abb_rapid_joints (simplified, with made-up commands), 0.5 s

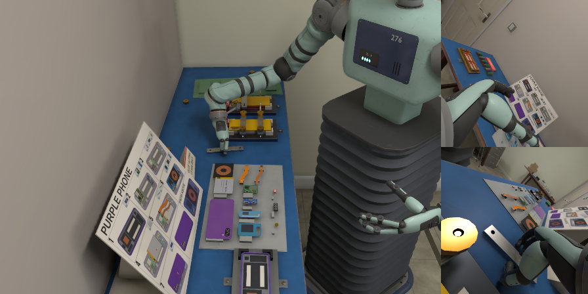R joints 1 35 4 86 96 -88 -45, 366 -364 820, 0 0 -100, 49 87 0, 20, tips 13 17 90, 14 62 91, 6 37 62. L joints 9 90 -38 112 30 30 131, 419 291 1108, 17 -98 6, -94 -15 29, 81, tips 13 10 103, 18 -89 104, 3 -89 105. Torso joints 356. Base. Camera 984 622 1688, -42 -69 -59, -83 55 -5
T_ROB_R: MoveAbsJ [1.1,34.9,3.6,85.8,95.7,-88.1,-45.4], v10, fine, tool0;
T_ROB_R: g_MoveTo 19.6;
T_ROB_R: Set_thumb [13.5,17.2,90.4];
T_ROB_R: Set_index [13.7,62.0,91.0];
T_ROB_R: Set_middle [5.6,36.8,62.1];
T_ROB_L: MoveAbsJ [8.8,89.5,-38.2,112.1,30.2,30.4,131.4], v10, fine, tool0;
T_ROB_L: g_MoveTo 80.6;
T_ROB_L: Set_thumb [12.7,10.2,103.3];
T_ROB_L: Set_index [17.8,-89.0,104.3];
T_ROB_L: Set_middle [3.4,-89.5,105.3];
Set_torso [356.3];
Set_base [0.0,0.0,0.0];

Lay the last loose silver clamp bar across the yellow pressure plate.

T_ROB_R: MoveAbsJ [1.1,34.7,3.6,85.2,95.4,-87.7,-46.1], v10, fine, tool0;
T_ROB_R: g_MoveTo 10.6;
T_ROB_R: Set_thumb [14.4,22.2,90.3];
T_ROB_R: Set_index [14.7,51.8,91.0];
T_ROB_R: Set_middle [5.6,36.7,61.6];
T_ROB_L: MoveAbsJ [8.9,89.5,-38.2,112.1,30.2,30.3,131.5], v10, fine, tool0;
Set_base [0.0,0.1,0.0];
